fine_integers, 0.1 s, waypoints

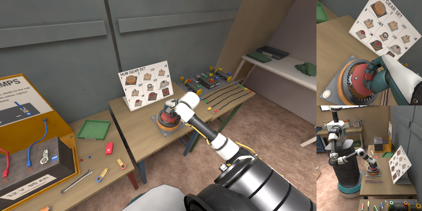R 453 -377 77, 0 0 -100, 100 -2 0, 17, tips 15 29 124, 23 60 125, 5 61 125, -10 42 56, -22 42 51. Base. Camera 99 -49 648, 57 -39 -72, -53 -85 4
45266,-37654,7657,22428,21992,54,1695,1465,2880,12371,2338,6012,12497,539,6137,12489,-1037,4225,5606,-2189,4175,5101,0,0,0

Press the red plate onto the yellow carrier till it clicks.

45016,-37618,5794,22330,22107,85,191,1732,5577,11381,2121,4745,12001,569,4893,11888,-1057,4248,5575,-2113,4073,5218,1,-40,0
